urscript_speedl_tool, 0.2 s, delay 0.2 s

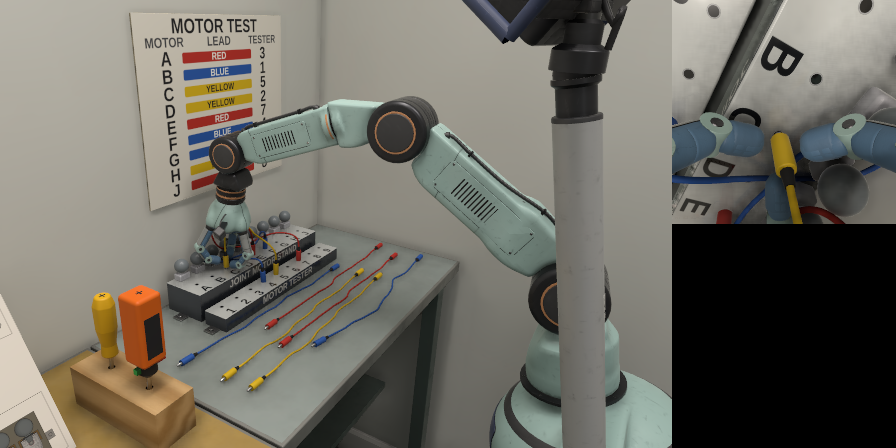R -223 510 1037, -12 99 7, -85 -14 51, 24, tips 0 -22 136, 18 9 132, -18 7 132. Base. Camera 587, 1 37 93, 100 -3 0

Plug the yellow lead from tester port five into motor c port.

speedl(in_tool([-0.003, 0.001, -0.001, 0.00, 0.00, 0.00]), a=5)
rq_move(221)
set_thumb([0.000, 0.000, 0.000])
set_index([-0.005, 0.002, 0.003])
set_middle([0.008, 0.004, 0.003])
set_base([0.000, 0.000, 0.00])
